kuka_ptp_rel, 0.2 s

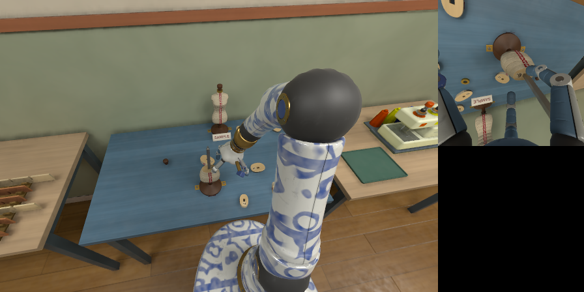R joints 8 17 4 128 39 33 -106, 447 64 177, 16 35 -92, 33 86 39, 108, tips 0 -111 127, 33 19 147, -32 19 146. Torso joints 541. Base. Camera 17 139 802, 65 -10 -76, -15 -99 0

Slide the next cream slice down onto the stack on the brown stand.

PTP_REL {A1 -3.85, A2 -2.22, A3 -1.86, A4 2.35, A5 -2.04, A6 -3.51, A7 10.79}
GRIP(108.1)
